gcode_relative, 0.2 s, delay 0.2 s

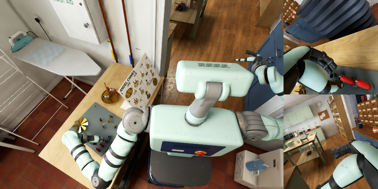R 434 -324 1302, 71 60 -37, 65 -76 3, 81, tips 13 -10 103, 18 89 104, 3 90 105. L -38 508 957, 0 0 -100, -39 92 0, 24, tips 13 -21 104, 20 -58 105, 6 -58 105. Base. Camera -234 143 1871, 54 11 -83, 11 -99 -6

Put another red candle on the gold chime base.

T2 G91 G1 X0.2 Y0.6 Z-12.6 A0.0 B0.0 C0.0 S24.9
